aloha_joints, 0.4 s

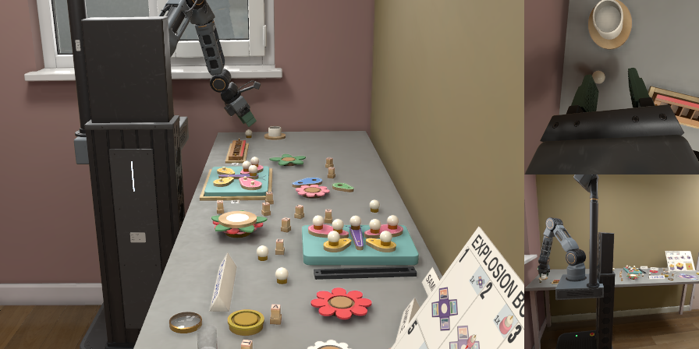R joints 36 34 127 -119 19 -32, 380 -301 77, 20 -50 -84, -92 -38 1, 49. Torso joints 519. Base. Camera -1972 -454 612, 95 4 -30, 4 -100 -2
[0.633, 0.595, 2.214, -2.085, 0.335, -0.564, 0.52, 0.519, 0.000, 0.000, 0.000]

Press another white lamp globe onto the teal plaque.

[0.613, 0.631, 2.172, -2.100, 0.329, -0.553, 0.52, 0.519, 0.000, 0.000, 0.000]
